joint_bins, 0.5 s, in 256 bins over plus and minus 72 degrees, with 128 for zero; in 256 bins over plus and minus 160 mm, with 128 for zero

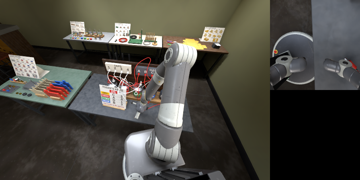R joints 25 40 20 135 11 16 1, 391 48 883, -7 30 -95, 87 -45 -21, 28, tips 0 -27 158, 30 125 157, 0 25 160, -30 125 157. Torso joints 866. Base. Camera 14 142 1730, 62 -12 -77, -19 -98 0

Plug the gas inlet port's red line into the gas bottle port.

104 127 104 117 149 138 172 48 128 128 128 128 128 128 128 128 128 128 128 128 128 128 128 128
